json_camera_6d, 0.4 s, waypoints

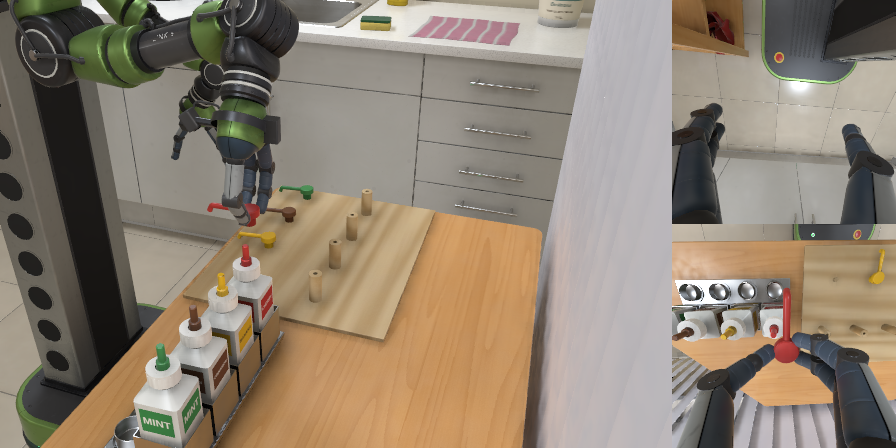R -115 -20 833, -2 84 54, 24 -52 82, 17, tips 0 -17 144, 12 17 146, -12 17 146. L -318 -156 1517, -1 86 51, -95 -17 27, 126, tips 0 75 145, 12 -74 147, -12 -74 147. Base. Camera 1394, 1 -86 -50
{"right": {"position": [-0.115, -0.020, 0.833], "rotation": [-0.970, -0.151, 0.192, 0.244, -0.520, 0.818], "gripper": 0.017, "thumb": [0.000, -0.017, 0.144], "index": [0.012, 0.017, 0.146], "middle": [-0.012, 0.017, 0.146]}, "left": {"position": [-0.318, -0.156, 1.517], "rotation": [-0.317, 0.476, -0.820, -0.948, -0.171, 0.267], "gripper": 0.126, "thumb": [0.000, 0.075, 0.145], "index": [0.012, -0.074, 0.147], "middle": [-0.012, -0.074, 0.147]}, "base": [0.000, 0.000, 0.000]}

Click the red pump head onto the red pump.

{"right": {"position": [-0.121, 0.002, 0.830], "rotation": [-0.976, -0.138, 0.168, 0.217, -0.532, 0.819], "gripper": 0.003, "thumb": [0.000, 0.000, 0.137], "index": [0.012, 0.002, 0.141], "middle": [-0.012, 0.002, 0.141]}, "left": {"position": [-0.318, -0.156, 1.516], "rotation": [-0.317, 0.476, -0.820, -0.948, -0.170, 0.267], "gripper": 0.126, "thumb": [0.000, 0.075, 0.145], "index": [0.012, -0.074, 0.147], "middle": [-0.012, -0.074, 0.147]}, "base": [0.000, 0.000, 0.000]}
